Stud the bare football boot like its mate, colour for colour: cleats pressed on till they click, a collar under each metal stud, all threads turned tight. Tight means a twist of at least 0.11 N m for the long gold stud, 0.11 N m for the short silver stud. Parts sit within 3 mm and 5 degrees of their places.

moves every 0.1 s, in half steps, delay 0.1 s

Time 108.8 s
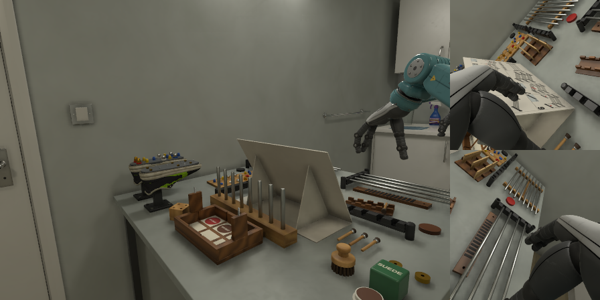C511 R698535465500600500458500591096t515488623i521606624m504606625e771488481 L603536418500600500542500409096t515512623i521394624m504394625e618518330

hold
Lm500502500
Li498500500m500519499
Li496500500m500544485
Li495500500m501554462
Lm502540457
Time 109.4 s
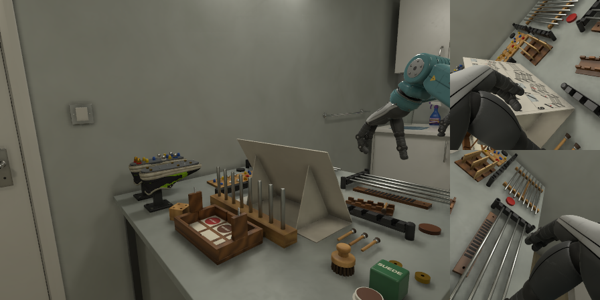C511 R698535465500600500458500591096t515488623i521606624m504606625e771488481 L603536418500600500542500409085t515512623i518395624m504429617e618518330

Li498500500m502517470
hold
Lm500501494
Li500501500m500500495
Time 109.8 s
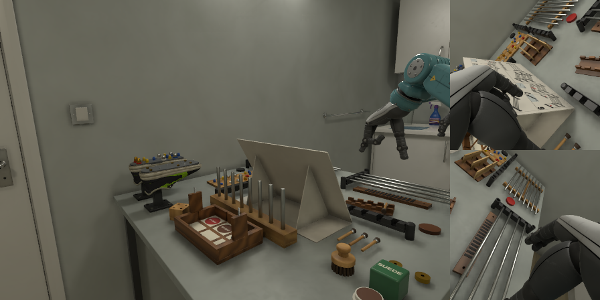C511 R698535465500600500458500591096t515488623i521606624m504606625e771488481 L604536418500600500542500409072t515512623i516395624m506456579e618518330

L491500489t500494501i500506501
L480500472500496500500t500489501i500511501
L466500451500490500500t500488501i500514501
L456500433500482500500t500487500i500514500
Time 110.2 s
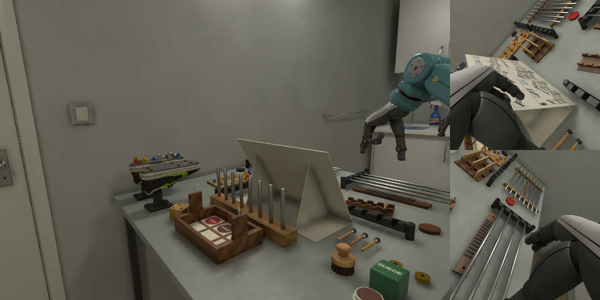C511 R698535465500600500458500591096t515488623i521606624m504606625e771488481 L601536414500600500544500410058t515504624i516404625m506456574e620519329

L453500424500474500500t500488500i500513500
L457500421498466500500t500487500i500512500
L463500423498462500500t500487500i500512500
L466500425498462500500t500489500i500512500
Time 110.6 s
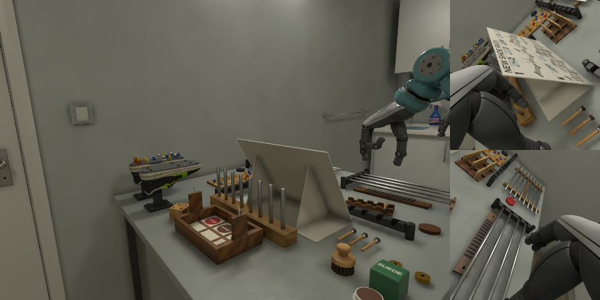C511 R698535465500600500458500591096t515488623i521606624m504606625e771488481 L592536399500600500561500421035t515489624i516421625m506456574e627525323

L470500424498464500500t500491500i500511500
L473500422500464500500t500491500i500504500
L477500420500462502500t500495500i499502500
L481500419498462500500t501489497i501514496m500500499
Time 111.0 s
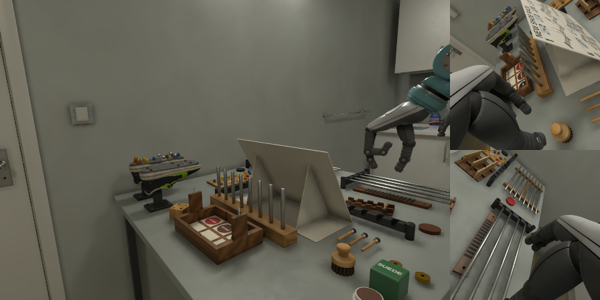C511 R698535465500600500458500591096t515488623i521606624m504606625e771488481 L586536382501600501580500440018t515477625i516432625m506456574e634530318

L485500419498464500500t500499500i500502500m499500500
L489502419498464500500t500495499i500504499m499500500
L493500418498462500500t502479494i503517494m500500498
L495500418498462500500t499500501i499497501m501500500
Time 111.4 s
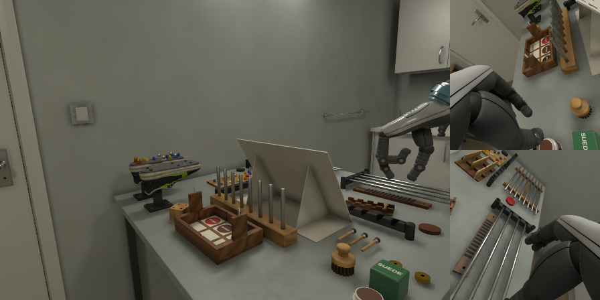C511 R698535465500600500458500591096t515488623i521606624m504606625e771488481 L583536365500600500593500463008t516470623i516439624m506456574e641533314

L499500418500464500500t500496499i500503499m501500500e534498471
L503502417500464500500t499511503i498488503m500500502e537488461
L505500419498464500500e537488465
L509500419498464500500e539486465
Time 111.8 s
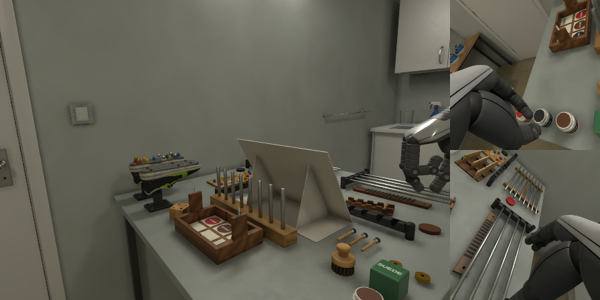C511 R698535465500600500458500591096t515488623i521606624m504606625e771488481 L583536348500600501599500489005t516468623i516439624m506456574e649533308

L515500418500464500500e543486464
L519500416500464500500e546488468
L521500416500468500500e551482466
L525500418498474500500e554484469
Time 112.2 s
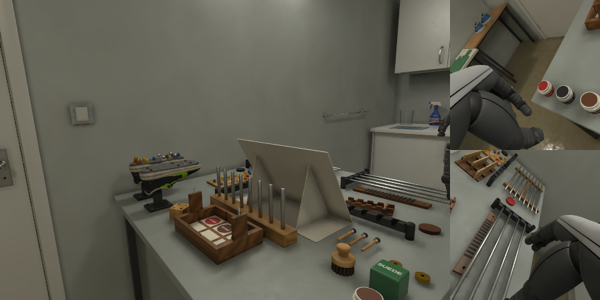C511 R698535465500600500458500591096t515488623i521606624m504606625e771488481 L586536330500600501599500515011t515472624i516435625m506456575e658531302

L526500428498482500500
L523500442
L515500463
hold
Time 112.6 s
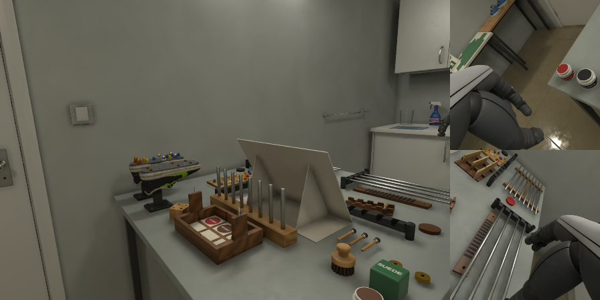C511 R698535465500600500458500591096t515488623i521606624m504606625e771488481 L591536316500600500597500526011t515472624i516435625m506456575e668529297

hold
hold
hold
hold
R500494500e500484500 L500496500e498498502
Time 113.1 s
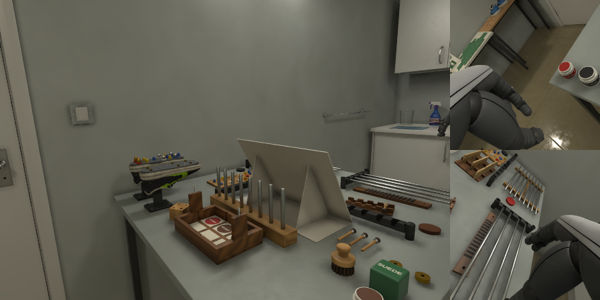C511 R698535465500600500458500591096t515488623i521606624m504606625e771488481 L591536315500600500597500525011t515472624i516435625m506456575e669529297

R500478500e502456496 L500482500e493494509
R500462498e503432494 L500464498e487484513
R500452500e505424492 L500452498e485476513
R500452500e505428492 L500452500e485472511
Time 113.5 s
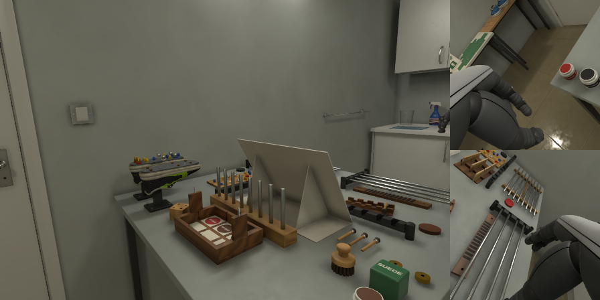C511 R698530465500600500458500591096t515488623i521606624m504606625e771480480 L591532315500600500597500525011t515472624i516435625m506456575e668528298

R500458500e503436492 L500458502e487476513
R500472500e503450494 L500470502e491484517
R500490500e502472496 Le493498517
hold
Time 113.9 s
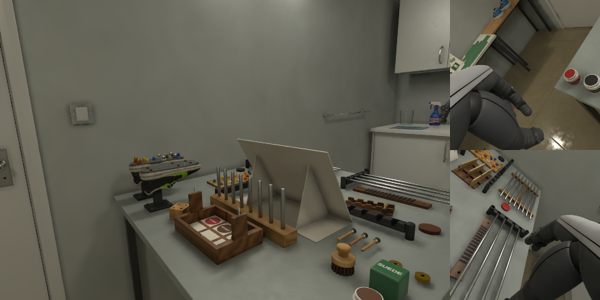C511 R698522464500600500458500591096t515488623i521606624m504606625e772467479 L591523315500600500597500525011t515472624i516435625m506456575e665523301

L500502500
hold
hold
hold
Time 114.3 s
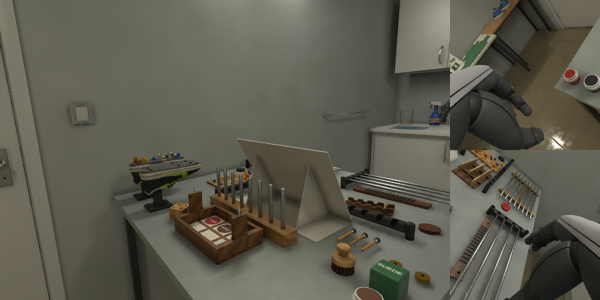C511 R698522464500600500458500591096t515488623i521606624m504606625e772466479 L591523315500600500597500525011t515472624i516435625m506456575e665524302

B499502500
B498506499
B496511499
B494517498
B492523498
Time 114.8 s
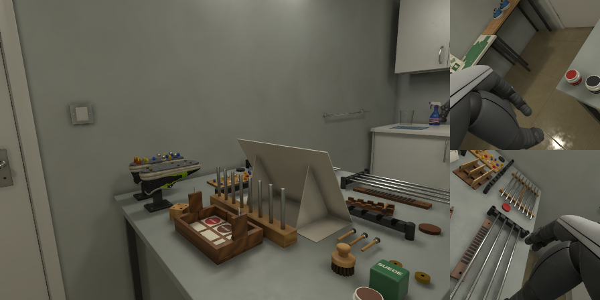C511 R697522463500600500458500591096t515488623i521606624m504606625e770466477 L590523314500600500597500525011t515472624i516435625m506456575e663524301

B490528497
B488533497
B486538496
B485542496
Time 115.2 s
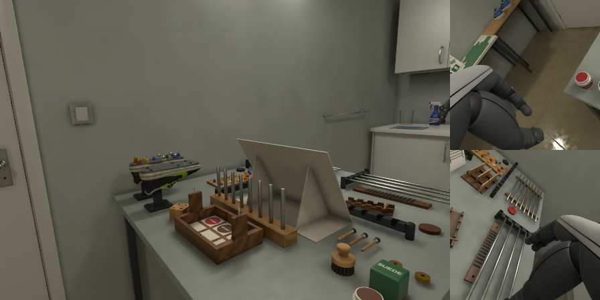C511 R688522454500600500459500591096t515488623i521606624m504606625e762466468 L580523306500600500597500524011t515472624i516435625m506456575e653524292

B484546495
B482550495
B481554494
B480557494
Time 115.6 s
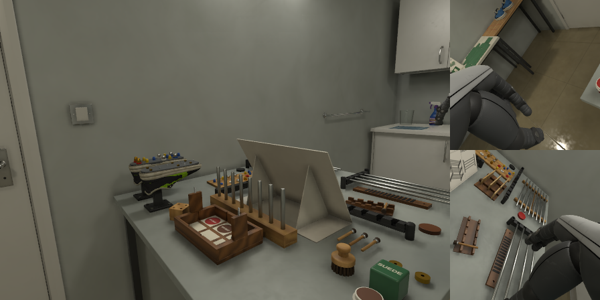C511 R674522440500600500460500592096t515488623i521606624m504606625e748466452 L564523294500600500597500523011t515472624i516435625m506456575e637524279

B479560494
B478562494
B477564493
B476566493
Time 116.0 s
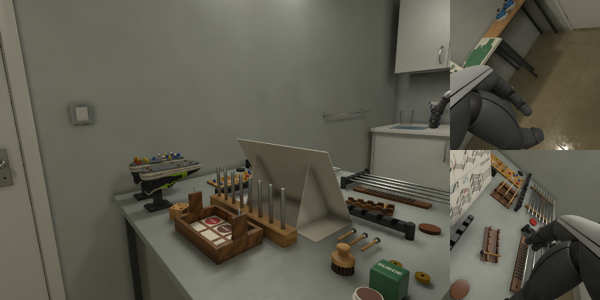C511 R656522422500600500462500592096t515488623i521606624m504606625e730466433 L542523278500600500598500521011t515472624i516435625m506456575e615523261

B476568493
B476569493
B476569493
B475568493
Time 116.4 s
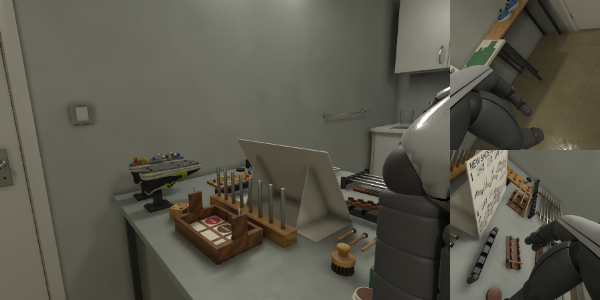C511 R634522402500600500464500593096t515488623i521606624m504606625e709466411 L518523260500600500598500519011t515472624i516435625m506456575e590523242

B475568493
B476567493
B477566493
B478564493
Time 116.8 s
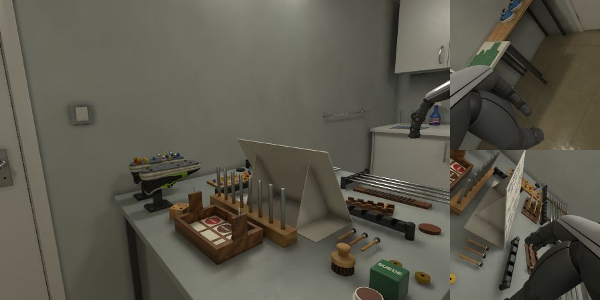C511 R612522381500600500466500594096t515488623i521606624m504606625e687466389 L493523242500600500599500517011t515472624i516435625m506456575e565523223

B478562494
B479559494
B480556494
B481553495
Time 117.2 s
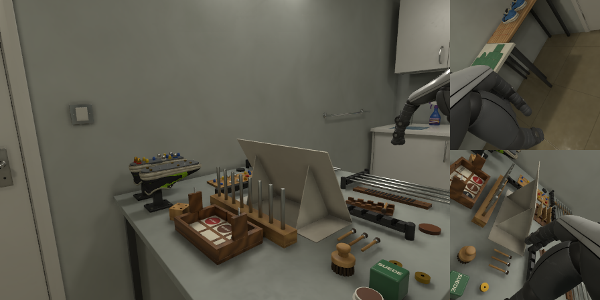C511 R591522364500600500468500595096t515488623i521606624m504606625e666466370 L469523227500600500599500515011t515472624i516435625m506456575e541523206

B482549495
B484545495
B485541496
B487536497
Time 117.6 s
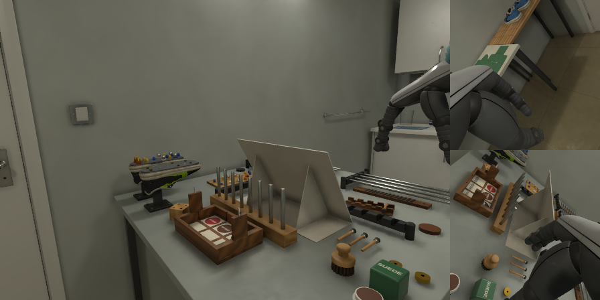C511 R574522350500600500469500595096t515488623i521606624m504606625e650465355 L450523215500600500599500513011t515472624i516435625m506456575e522523193

B489531497
R502500502 B491526497
B492521497
B494516498
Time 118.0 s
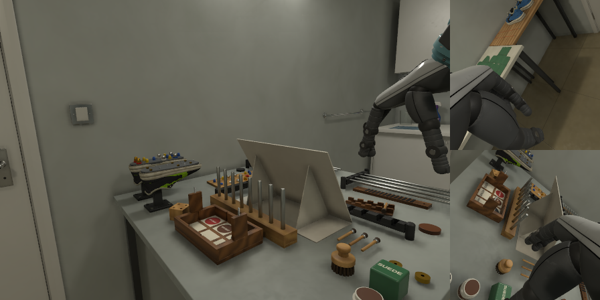C511 R563522341500600500470500595096t515488623i521606624m504606625e639465345 L438523207500600500599500512011t515472624i516435625m506456575e509523185

B496511499
hold
B500502499
B500504496
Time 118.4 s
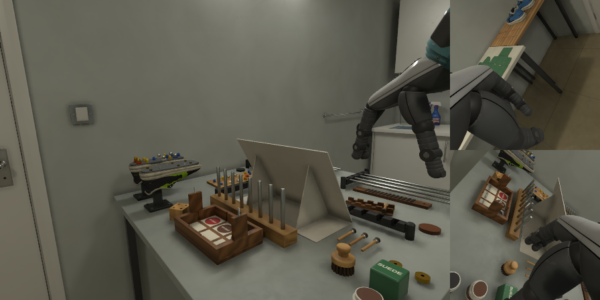C511 R559522338500600500470500596096t515488623i521606624m504606625e635465342 L433523204500600500599500512011t515472624i516435625m506456575e505523182

B499508492
B497512488
B497516484
B496519480
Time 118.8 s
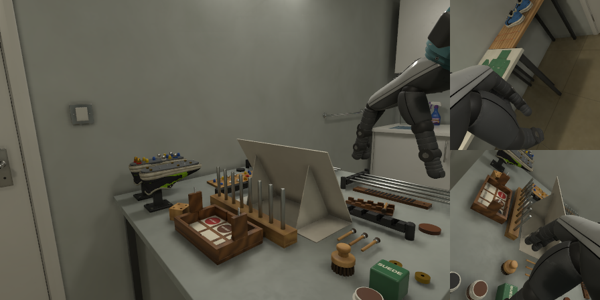C511 R559522337500600500473500596096t515488623i521606624m504606625e634465339 L430523207500600500600500510011t515472624i516435625m506456575e501524182

B496523476
B496527472
B495530469
B494533466
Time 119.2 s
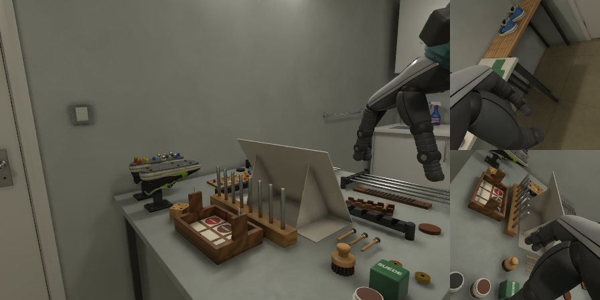C511 R557522335500600500479500598096t515488623i521606624m504606625e632465331 L419523214500600500600500503011t515472624i516435625m506456575e488523184

B494536462
B494540458
B494543455
B493546452
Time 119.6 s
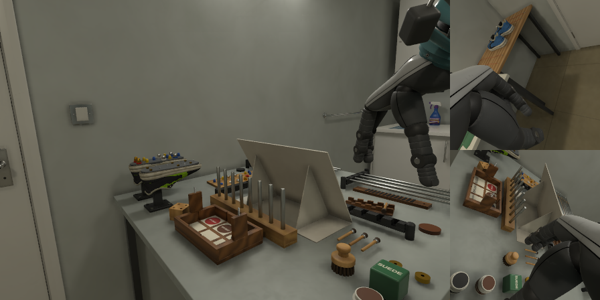C511 R554522331500600500491500600096t515488623i521606624m504606625e628465319 L403523227500600500600500491011t515472624i516435625m506456575e468523189

B493549449
B493552446
B492554444
B492557441
